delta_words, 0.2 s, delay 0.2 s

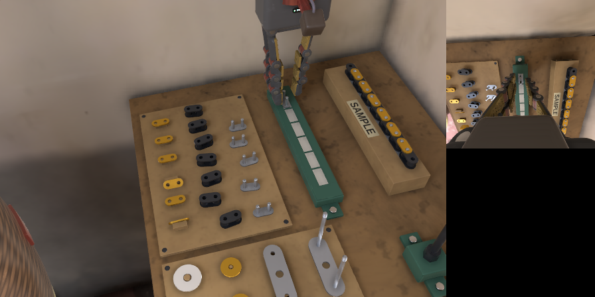R 74 467 523, 0 100 0, 98 0 22, 23. Base. Camera 1281, -4 76 65, 100 6 0

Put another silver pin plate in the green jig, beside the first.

R left 16 up 13 near 9 cw 18
